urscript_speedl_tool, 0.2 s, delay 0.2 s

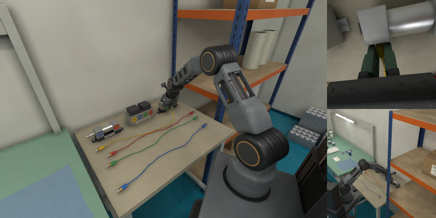R 19 528 869, -23 93 28, 78 0 63, 13. Base. Camera 1383, 0 53 85, 100 1 0

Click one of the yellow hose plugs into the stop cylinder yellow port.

speedl(in_tool([-0.002, 0.002, -0.001, 0.00, 0.00, 0.00]), a=5)
rq_move(186)
set_base([0.000, 0.000, 0.00])
